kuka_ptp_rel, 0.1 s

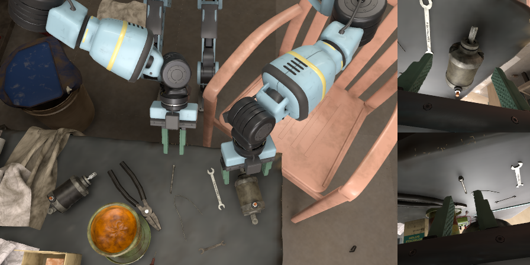R joints 137 -2 -118 91 -120 66 -75, 591 61 804, 65 1 -76, -2 100 0, 30. L joints 132 37 -104 84 -97 75 -113, 647 246 823, 25 8 -96, -31 95 0, 88. Torso joints 302. Camera 863 156 1601, -37 -4 -93, -10 100 -1

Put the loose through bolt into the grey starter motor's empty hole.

R: PTP_REL {A1 -1.29, A2 -0.49, A3 -0.46, A4 -2.99, A5 -0.15, A6 -1.24, A7 -1.46}
R: GRIP(20.3)
L: PTP_REL {A1 -1.33, A2 -0.89, A3 -0.04, A4 -2.84, A5 -0.20, A6 -1.16, A7 -1.66}
L: GRIP(84.0)
